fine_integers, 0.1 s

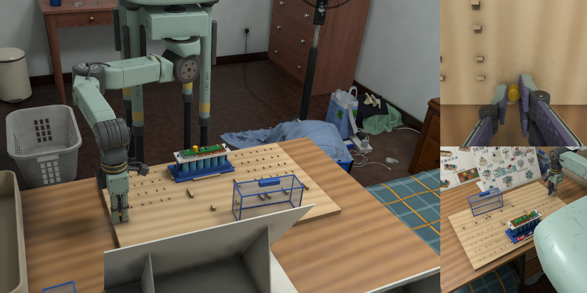R 735 -312 38, 0 0 -100, 100 5 0, 13. Base. Camera 1686 -408 833, -79 31 -53, 34 94 4
73524,-31167,3849,-21649,-22743,-55,1307,0,0,0

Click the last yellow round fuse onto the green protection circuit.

73504,-31068,4663,-21655,-22751,-55,17,-12,-3,0
